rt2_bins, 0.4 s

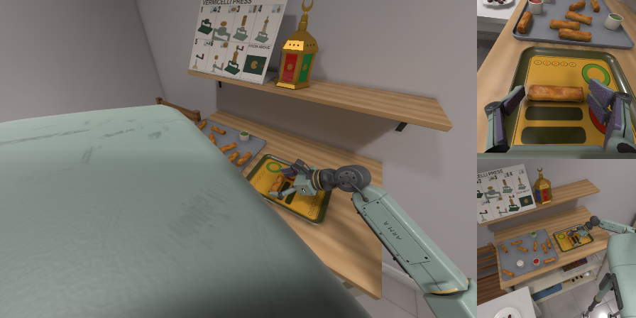R 537 321 33, -26 71 -65, 91 41 9, 105. Base. Head 58 42. Camera 200 71 514, 39 63 -67, 85 -53 0

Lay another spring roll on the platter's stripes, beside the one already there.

0 127 145 160 127 126 126 12 128 128 128 128 128
